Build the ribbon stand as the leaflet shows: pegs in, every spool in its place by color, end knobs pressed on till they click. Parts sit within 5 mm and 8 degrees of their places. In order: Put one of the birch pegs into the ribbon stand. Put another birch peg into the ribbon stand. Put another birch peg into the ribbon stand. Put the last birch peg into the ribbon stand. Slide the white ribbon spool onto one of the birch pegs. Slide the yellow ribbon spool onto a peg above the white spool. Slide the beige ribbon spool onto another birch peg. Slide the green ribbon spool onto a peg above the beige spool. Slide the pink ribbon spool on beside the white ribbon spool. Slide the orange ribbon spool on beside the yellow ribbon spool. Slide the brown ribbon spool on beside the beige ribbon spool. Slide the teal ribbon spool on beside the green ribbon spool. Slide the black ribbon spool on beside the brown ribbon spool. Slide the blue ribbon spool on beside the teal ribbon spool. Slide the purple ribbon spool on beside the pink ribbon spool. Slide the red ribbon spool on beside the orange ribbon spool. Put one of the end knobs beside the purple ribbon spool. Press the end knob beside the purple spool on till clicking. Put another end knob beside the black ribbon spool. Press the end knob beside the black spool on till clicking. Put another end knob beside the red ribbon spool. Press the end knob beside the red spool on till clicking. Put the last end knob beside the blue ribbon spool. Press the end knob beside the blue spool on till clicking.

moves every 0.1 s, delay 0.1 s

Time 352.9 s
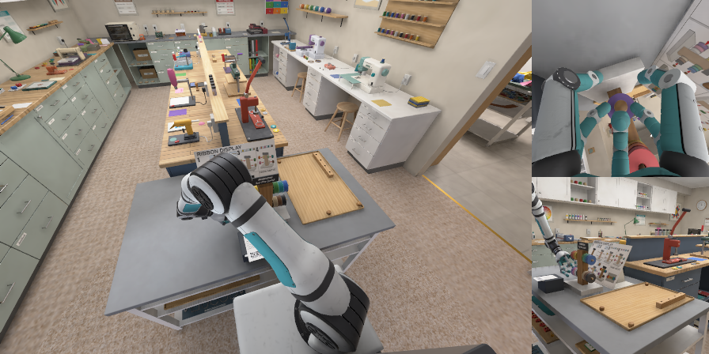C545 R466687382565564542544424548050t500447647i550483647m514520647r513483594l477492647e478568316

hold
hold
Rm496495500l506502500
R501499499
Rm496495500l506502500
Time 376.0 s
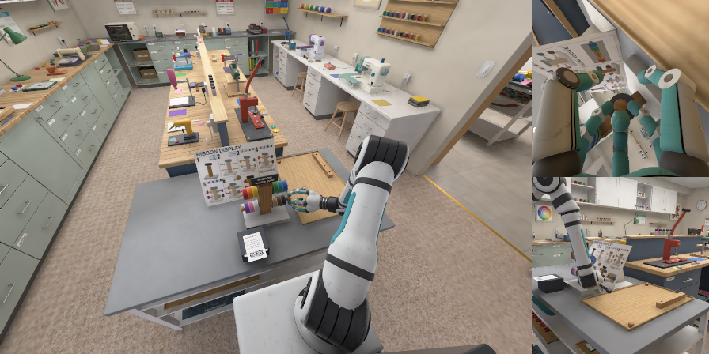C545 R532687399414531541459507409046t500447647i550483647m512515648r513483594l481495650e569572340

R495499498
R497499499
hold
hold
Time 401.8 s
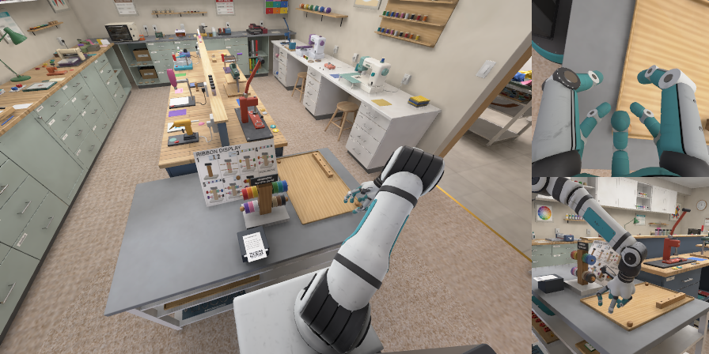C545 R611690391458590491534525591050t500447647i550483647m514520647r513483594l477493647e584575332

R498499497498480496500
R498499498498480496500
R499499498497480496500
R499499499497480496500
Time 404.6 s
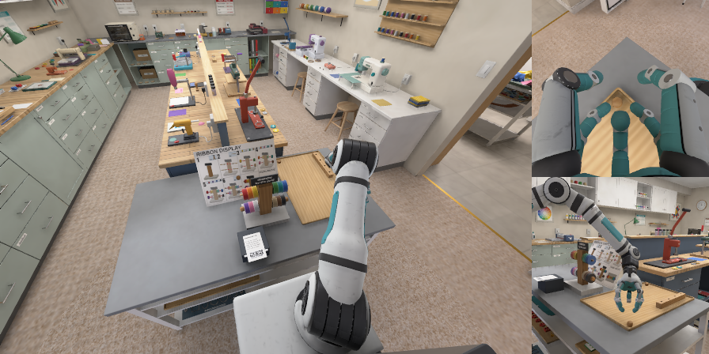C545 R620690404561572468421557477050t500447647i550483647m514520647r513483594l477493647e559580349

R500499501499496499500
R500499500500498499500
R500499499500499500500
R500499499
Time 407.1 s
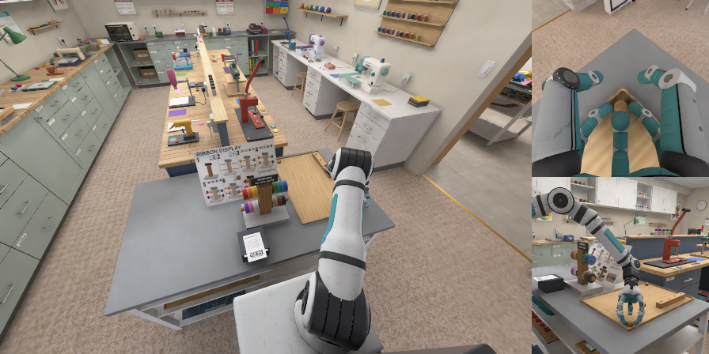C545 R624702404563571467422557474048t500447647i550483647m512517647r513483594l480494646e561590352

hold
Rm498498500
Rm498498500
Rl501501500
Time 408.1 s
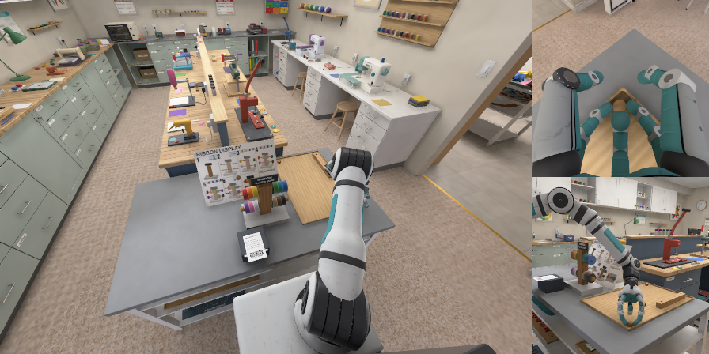C545 R624702404563571467422557474045t500447647i550483647m510514649r513483594l480495647e561590352

R499480499
R499482498
R500489499
R500496499
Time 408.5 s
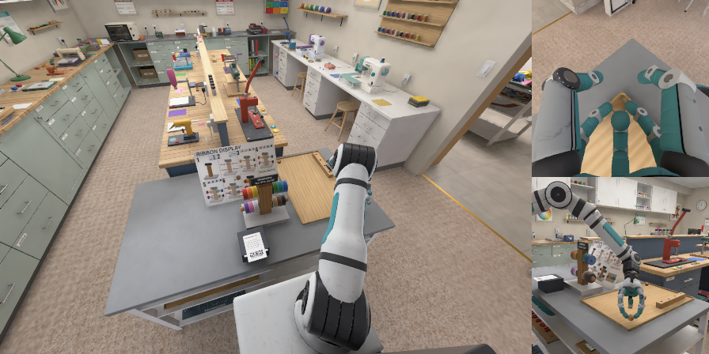C545 R624694404563571467422557474044t500447647i550483647m509513649r513483594l479494647e560585350

hold
hold
R496491500501501500500
R490483502503503500500
R479477505507506499500
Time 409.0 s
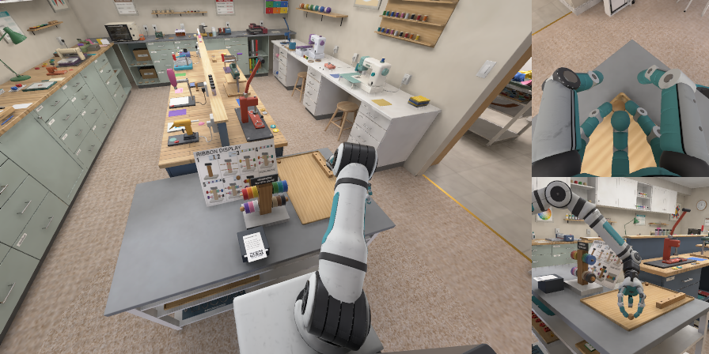C545 R623693404562571467422557475044t500447647i550483647m509513649r513483594l479494647e560583349

R469475507510509499500
R461474509512511499500
R458475510513512500500
R456476510513513500500
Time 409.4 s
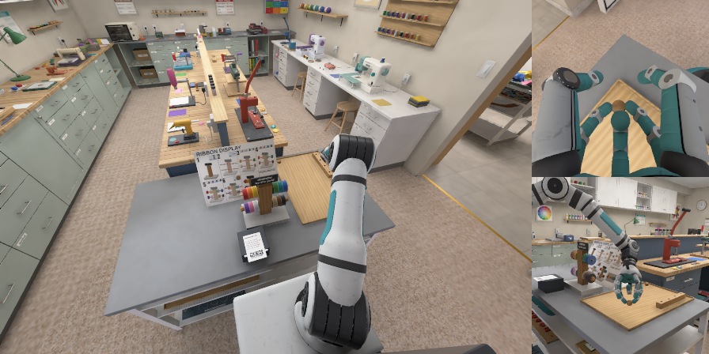C545 R611683408560574470421561493044t500447647i550483647m509513649r513483594l479494647e554575347

R456477510514513500500
R456477509514512500500
R456477509513512500500
R456478509513513500500
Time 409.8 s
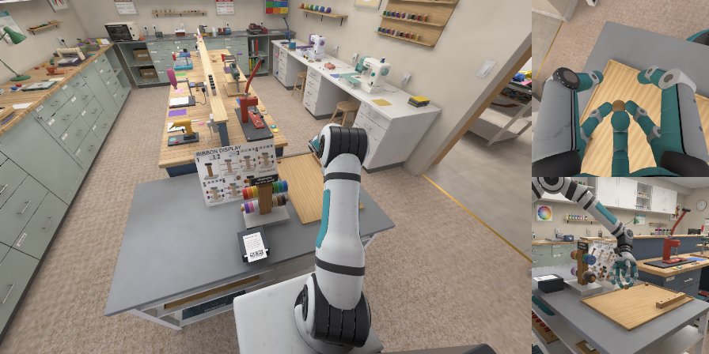C545 R591673412555580476423560521044t500447647i550483647m509513649r513483594l479494647e545567343

R456478508513513500500
R456478507514512501500
R456478507514512501500
R456478507513512501500
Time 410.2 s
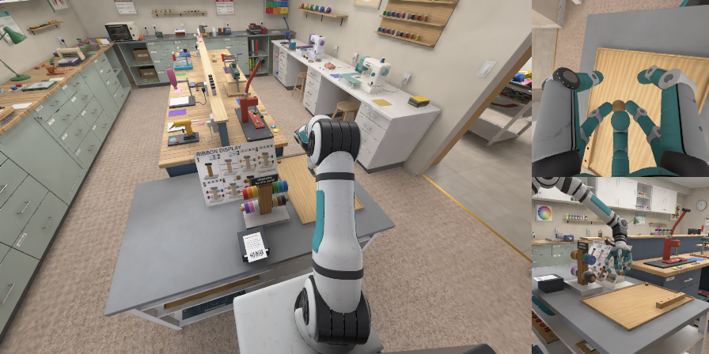C545 R572664417551584482429553547044t500447647i550483647m509513649r513483594l479494647e537560339

R456479507513512501500
R457479506514512501500
R457480504514512501500
R457480503514512501500
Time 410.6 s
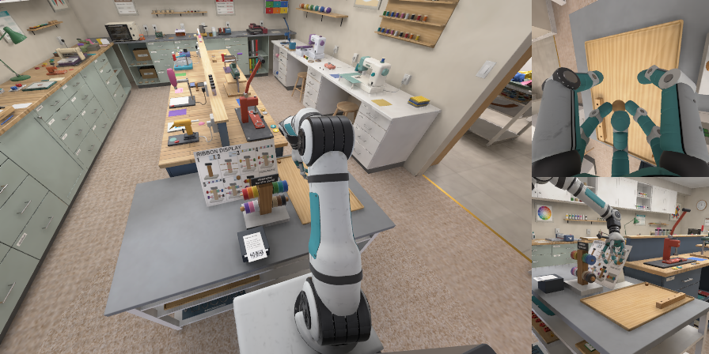C545 R552655420548587491440540569044t500447647i550483647m509513649r513483594l479494647e530555334

R457481503514512501500
R458482502514512501500
R458483501514512501500
R459485500513512502500
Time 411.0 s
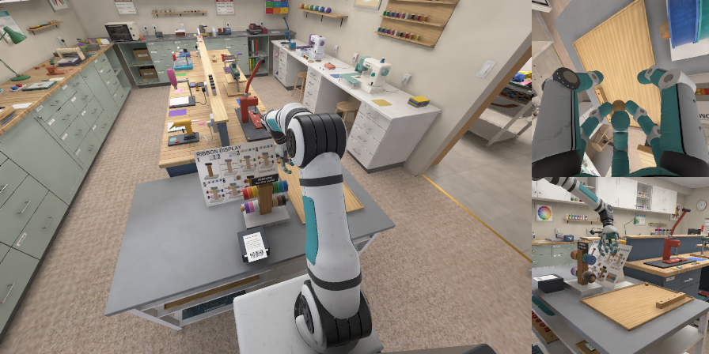C545 R533646422547588502454523586044t500447647i550483647m509513649r513483594l479494647e524552329

R460487499513512502500
R461488497514511502500
R461489495514511501500
R462491493514512501500
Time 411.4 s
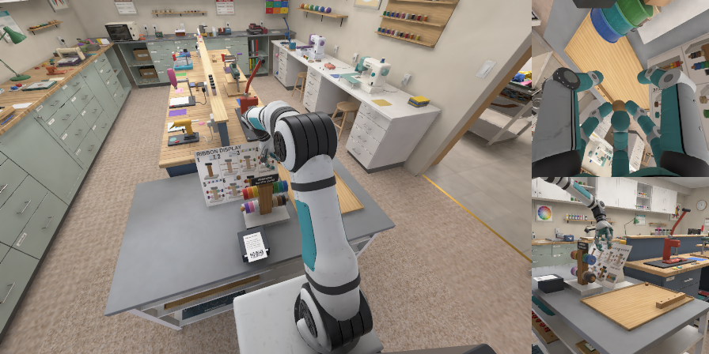C545 R514641423546588512470503595044t500447647i550483647m509513649r513483594l479494647e517550325

R462492493514512502500
R464493491514511503500
R465495489515511502500
R466497486515511502500
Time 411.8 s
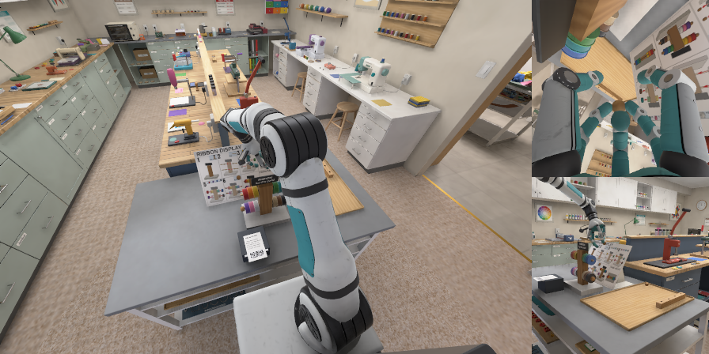C545 R497637420547585522488482598044t500447647i550483647m509513649r513483594l479494647e511548321

R467499484514511503500
R469500483514511503500
R471501481515511503500
R473503478515511503500
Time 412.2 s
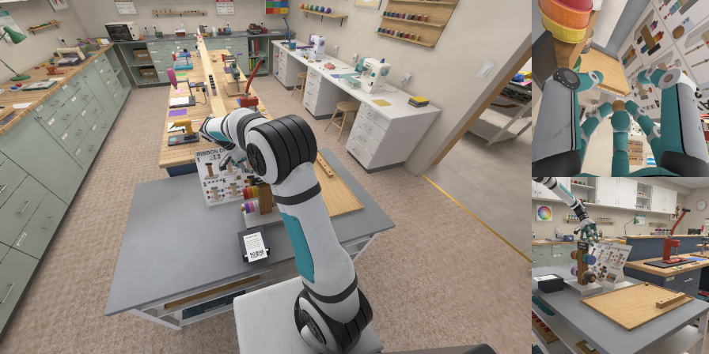C545 R482637414549581532505460592044t500447647i550483647m509513649r513483594l479494647e506548316

R474504476514511503500
R476507474514511503500
R478509471514511503500
R481512469514511503500
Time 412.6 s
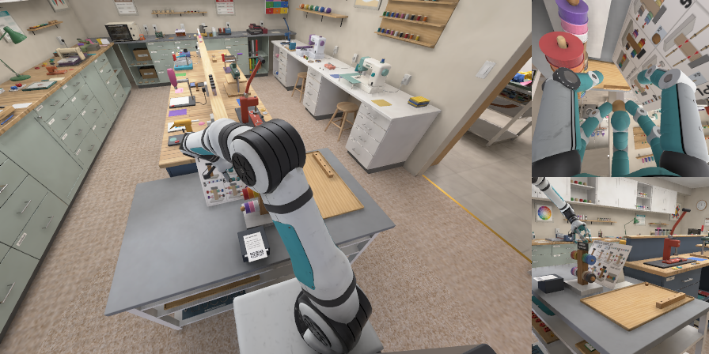C545 R470639404552575541521442578044t500447647i550483647m509513649r513483594l479494647e500547311

R483514468515510503500
R486516467515510503500
R489518466514511503500
R493519467514510503500
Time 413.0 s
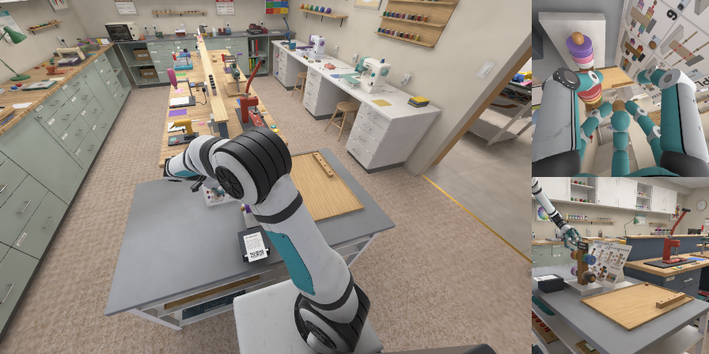C545 R462645391556567549535427559044t500447647i550483647m509513649r513483594l479494647e494548306

R496518470513509503500
R499513477509507502500
R501508485506504501500
R502504492503502501500
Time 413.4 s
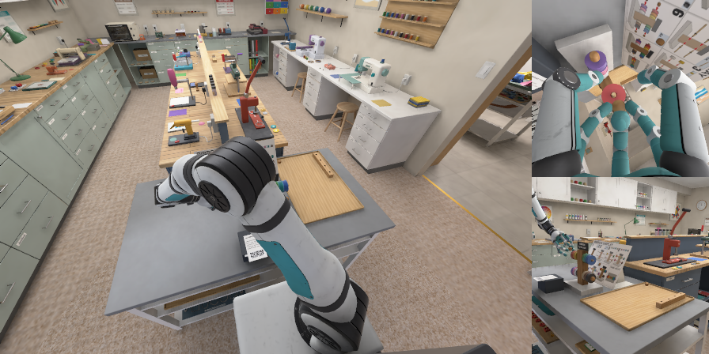C545 R460652379560560552544420541044t500447647i550483647m509513649r513483594l479494647e488550303

R502501496501502501500
R501500498
hold
R501499499501500500500
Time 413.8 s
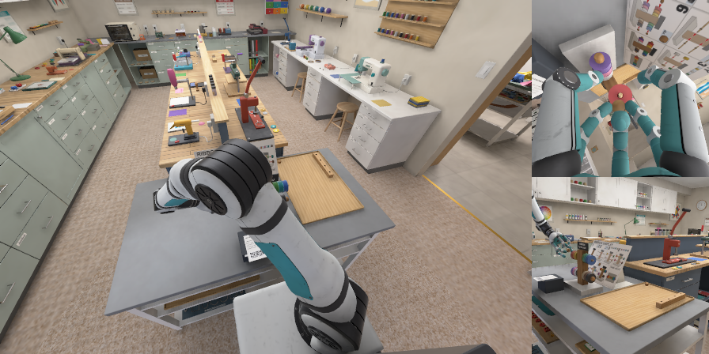C545 R460654376562558553546419536044t500447647i550483647m509513649r513483594l479494647e487551303

hold
hold
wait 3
R503499499
hold
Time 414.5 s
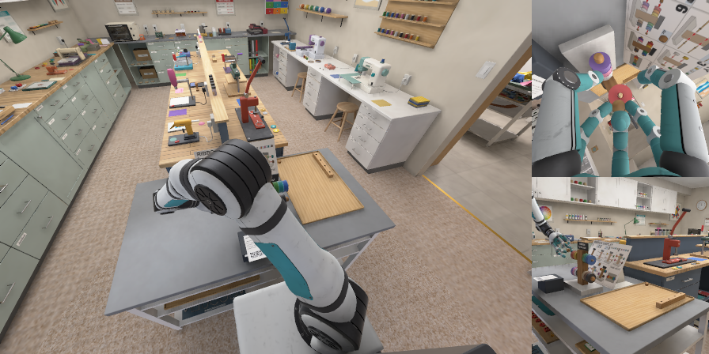C545 R460654376562558553546419535044t500447647i550483647m509513649r513483594l479494647e487551303

hold
hold
R502505505
R503511510500501501500
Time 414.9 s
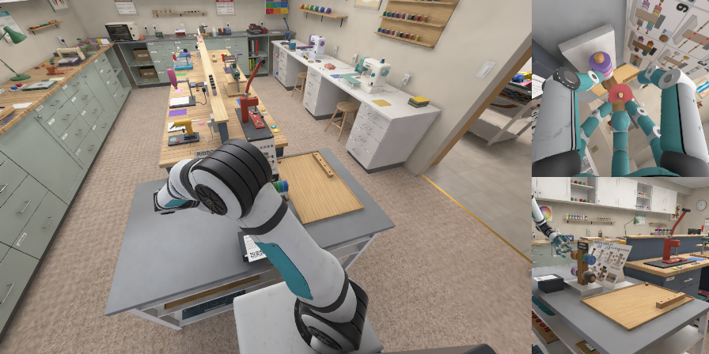C545 R460654376562558553546419535044t500447647i550483647m509513649r513483594l479494647e487551303

R506513512499502501500
R509511511499501502500
R511506507
R511501503
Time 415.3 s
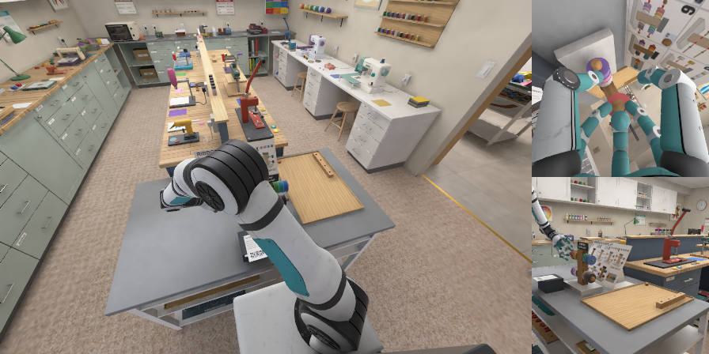C545 R462660381562559551548420535044t500447647i550483647m509513649r513483594l479494647e486554306

R510499501
R510498502
R511498502
R509499502
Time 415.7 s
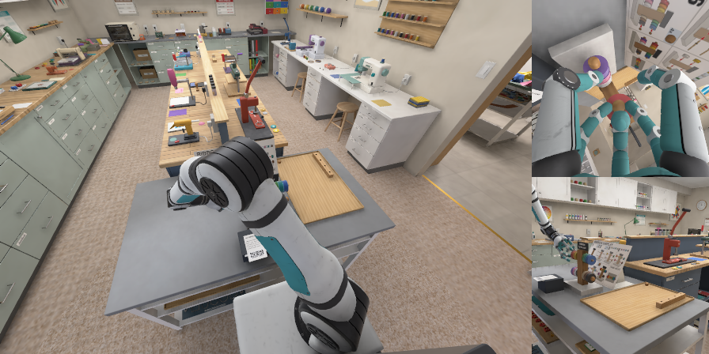C545 R466660383561560552548420535044t500447647i550483647m509513649r513483594l479494647e488552307

R506499501500501500500
hold
hold
Rm502502500l497499500
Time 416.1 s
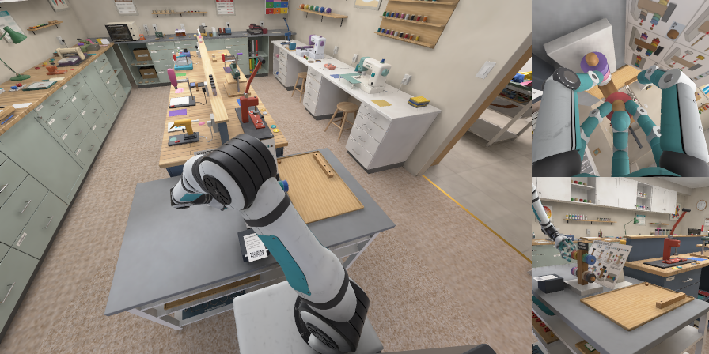C545 R469660383562560551549420535044t500447647i550483647m509512649r513483594l479494647e489552307

hold
hold
Rm501503500
Rm501503500
Rm501503500
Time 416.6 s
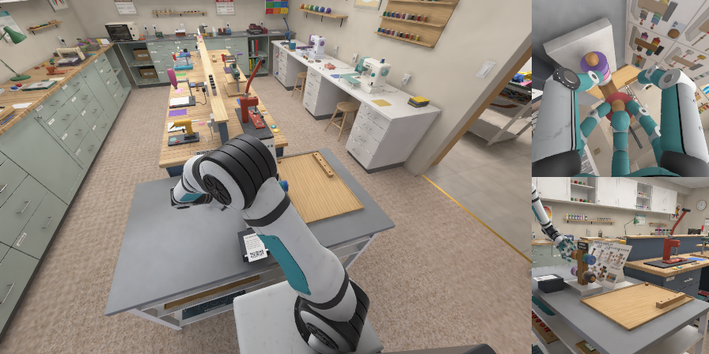C545 R469660383562560551549420535046t500447647i550483647m511515649r513483594l477493647e489552307

Rm502502500
Rm502502500l500500499
Rm502502500
Rm502502500
Rm502502500
Rm502503500
R501499499m500501498
R499499498
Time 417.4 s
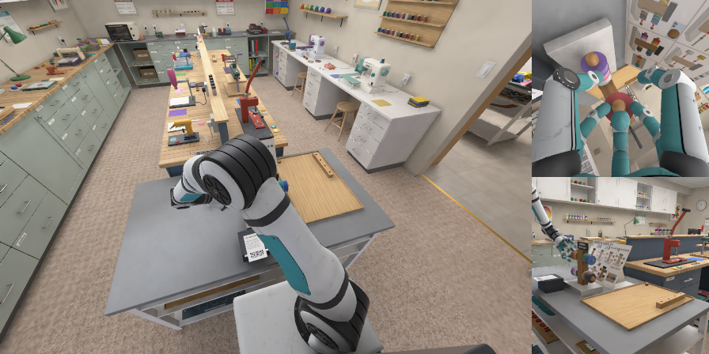C545 R469660383562560551549420535050t500447647i550483647m515520648r513483594l477493646e489552307

R496500496
R494500496
R495500496
R498499497
